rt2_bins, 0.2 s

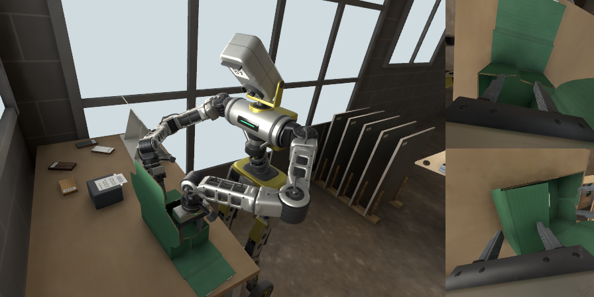R 460 -104 87, 6 49 -87, -2 87 49, 70. L 465 121 86, 3 -1 -100, 100 -2 3, 61. Base. Camera 795 591 736, -60 -64 -48, -75 65 8

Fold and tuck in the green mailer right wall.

0 132 135 121 104 113 127 93 128 128 128 128 128 128 110 128 128 128
